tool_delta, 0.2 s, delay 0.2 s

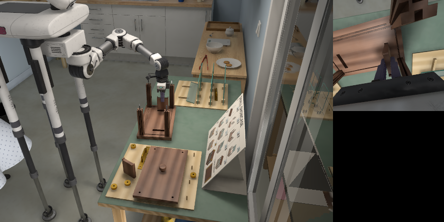R -35 858 1447, 1 100 0, 11 0 99, 13. Base. Camera 965, -1 55 84, 100 1 0

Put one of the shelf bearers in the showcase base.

R500500506501501500487 B500500500
